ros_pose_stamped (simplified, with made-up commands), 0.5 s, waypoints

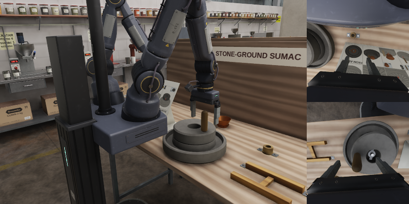R 279 -296 174, 0 0 -100, -1 100 0, 110. L 271 58 191, 0 0 -100, 0 100 0, 52. Base. Camera -425 -869 521, 58 76 -29, 79 -62 -4
right_pose: {position: {x: 0.2786, y: -0.2964, z: 0.1740}, orientation: {x: -0.003, y: 1.000, z: -0.001, w: 0.001}}
right_gripper: {position: 0.1100}
left_pose: {position: {x: 0.2713, y: 0.0585, z: 0.1909}, orientation: {x: 0.001, y: 1.000, z: 0.001, w: 0.001}}
left_gripper: {position: 0.0522}
base: {forward: 0.0000, left: 0.0000, turn_left: 0.000}

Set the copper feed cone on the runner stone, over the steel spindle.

right_pose: {position: {x: 0.2793, y: -0.2970, z: 0.1921}, orientation: {x: -0.004, y: 1.000, z: -0.001, w: 0.001}}
left_pose: {position: {x: 0.2713, y: 0.0583, z: 0.1910}, orientation: {x: 0.001, y: 1.000, z: 0.001, w: 0.001}}
